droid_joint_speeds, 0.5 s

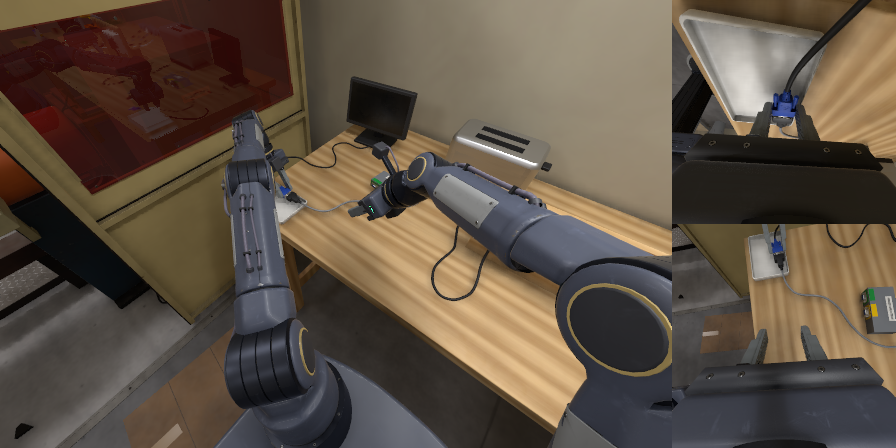R joints -49 52 -2 72 20 40 129, 430 297 1030, 6 64 -77, 100 -9 0, 47. L joints 48 60 -17 21 21 104 40, 450 611 886, 3 -46 -89, 100 6 0, 33. Torso joints 492. Camera 33 52 1503, 51 41 -76, 63 -78 0

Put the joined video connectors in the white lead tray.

[0.00, 0.00, 0.00, 0.00, 0.00, 0.00, 0.00, 0.57, 0.00, 0.00, 0.00, 0.01, 0.00, -0.01, 0.00, 0.49, 0.000]
